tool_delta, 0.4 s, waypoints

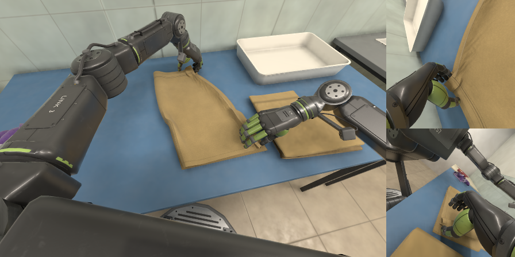R 193 423 239, -36 93 -8, -89 -37 -26, 58, tips 15 10 124, 21 83 125, 4 83 125, -12 83 121, -28 86 109. L -25 426 626, -31 91 28, -93 -24 -27, 58, tips 15 -10 124, 21 -84 125, 4 -83 125, -13 -84 122, -27 -85 110. Base. Head 10 55. Camera 1237, 0 82 57, 100 0 0

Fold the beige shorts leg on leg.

R500498488502500500499t500501500i500500500m501500499r500500500l500500500 L497499492502501499499t500500500i500501500m500500500r500500500l500500500 B500500500
